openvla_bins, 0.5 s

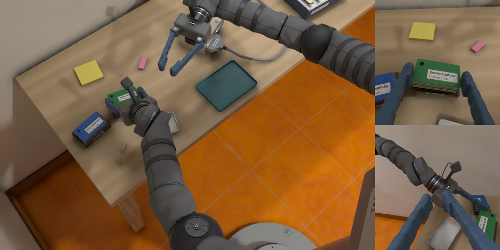R -52 -156 971, -48 83 -29, -87 -43 22, 20. L -189 -82 1091, -42 -32 85, 89 -35 30, 89. Camera 1773, 3 -44 -90

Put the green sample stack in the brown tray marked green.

128 128 128 128 128 128 42 129 127 132 128 128 128 165
